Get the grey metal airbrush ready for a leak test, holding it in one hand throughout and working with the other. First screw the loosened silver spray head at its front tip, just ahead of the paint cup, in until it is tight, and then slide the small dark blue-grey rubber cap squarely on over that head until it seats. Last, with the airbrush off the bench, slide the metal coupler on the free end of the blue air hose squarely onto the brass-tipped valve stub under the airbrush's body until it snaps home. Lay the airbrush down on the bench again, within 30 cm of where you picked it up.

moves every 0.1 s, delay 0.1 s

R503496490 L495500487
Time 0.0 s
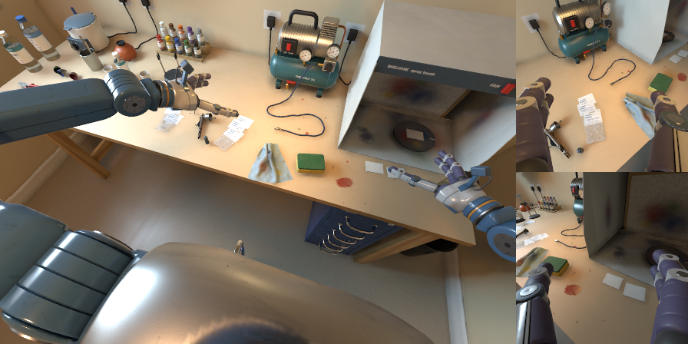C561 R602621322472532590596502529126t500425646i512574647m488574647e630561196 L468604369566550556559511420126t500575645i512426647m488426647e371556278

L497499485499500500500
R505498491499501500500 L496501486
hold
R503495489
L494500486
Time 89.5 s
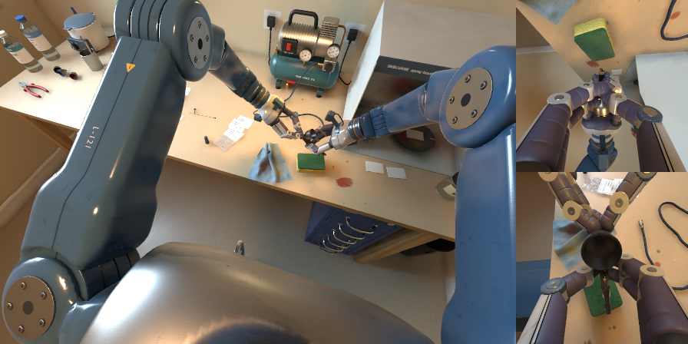C561 R539639354439574527536497593001t500492645i512510646m488511646e559535281 L528631358574561472541492591000t500506644i512501643m488492646e465537315

Lt500476485i500512493m500524488
Lt500474482i500514491m500526485
L500500498501501499500
L500500499506505497500t500475483m500527485
L500500499510508496500
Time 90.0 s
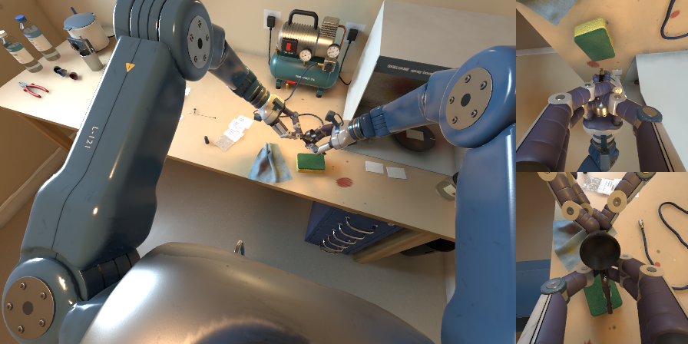C561 R539639354439574527536497593002t500492644i512510646m488512646e559535281 L528631358574561472542490590000t500505643i512503642m488492647e465538315

Rt500531479i500474485m500470483 L500500498508506498500
Lt500478486i500512493m500522488
Lt500486491i500511495m500503499
Lt500485490i500512494m500503499
L499499497500500499500t500484489i500514493m500505498
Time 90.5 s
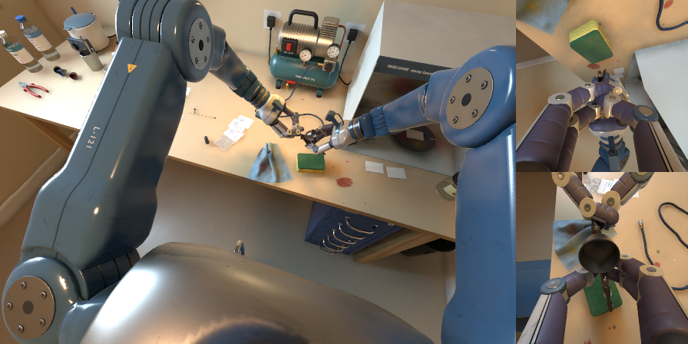C561 R539639354438574527536497593001t500492644i512509645m488512646e559535281 L528632358574562472548481586000t500497640i512502642m488511638e465538315

Lt500504504i500498503m500489507
Lt500509507i500494505m500485508
R499499497 Li500494504
hold
hold
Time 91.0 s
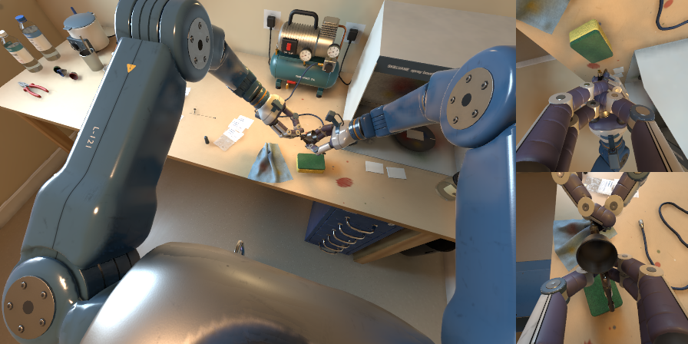C561 R539639353438574526536497593001t500492645i512509645m488512646e559535281 L528632358574561472548481586000t500498642i512500645m488508641e465538315

R498498498 L499499497t500508503
hold
hold
L498497498
L494494499t500507503m500489505
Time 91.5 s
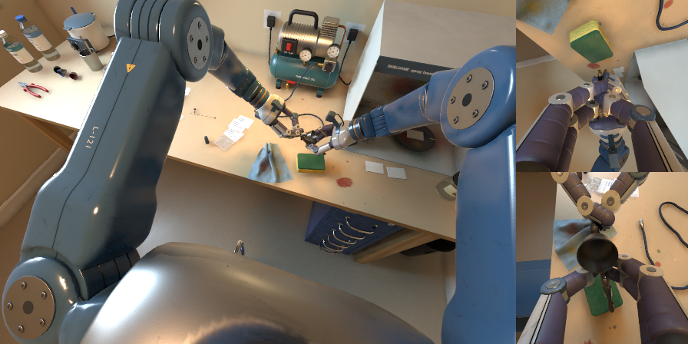C561 R539639353438574526536497593001t500492645i512509645m488512646e559535281 L528632358574561472548481586000t500498642i512500645m488508641e465538315

L491492500t500506503i500498502m500490505
L491492501t500505502i500498501
L494494500t500506503
Lt500507504i500496502m500489505
Lt500506503i500497502m500490505
